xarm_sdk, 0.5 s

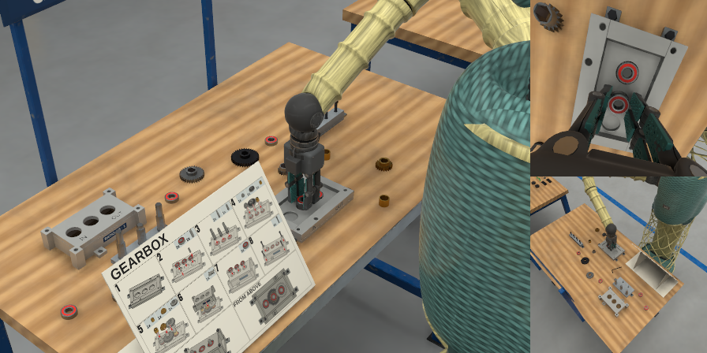R 580 -243 46, 0 0 -100, -99 15 0, 32. Base. Camera -146 1079 1242, 43 -68 -60, -85 -52 -2
arm.set_servo_cartesian([580.5, -243.2, 46.1, -180.0, -0.1, -98.6])
arm.set_gripper_position(245)
base.move(0.0, 0.0, 0.0)

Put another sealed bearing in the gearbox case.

arm.set_servo_cartesian([580.7, -242.7, 35.3, -180.0, 0.0, -98.6])
arm.set_gripper_position(173)
base.move(-0.1, 0.0, 0.0)
